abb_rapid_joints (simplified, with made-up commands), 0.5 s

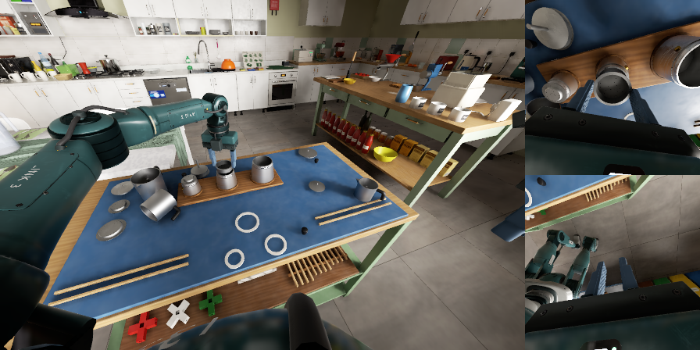R joints 0 135 9 121 -46 75 3, 331 -317 1094, -1 1 -100, 44 -90 -1, 25. L joints 95 28 -100 53 -83 87 26, 612 256 944, 0 1 -100, 3 -100 -1, 64. Torso joints 373. Base. Head 11 39. Camera 114 16 1313, 77 15 -62, 19 -98 0
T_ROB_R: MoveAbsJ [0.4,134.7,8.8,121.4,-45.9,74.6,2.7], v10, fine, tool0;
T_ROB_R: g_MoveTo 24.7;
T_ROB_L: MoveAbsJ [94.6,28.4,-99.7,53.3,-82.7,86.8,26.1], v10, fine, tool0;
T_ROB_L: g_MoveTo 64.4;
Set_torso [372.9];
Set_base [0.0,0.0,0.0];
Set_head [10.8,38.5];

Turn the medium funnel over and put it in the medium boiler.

T_ROB_L: MoveAbsJ [93.0,28.0,-99.9,52.4,-83.2,85.2,25.6], v40, fine, tool0;
T_ROB_L: g_MoveTo 54.4;
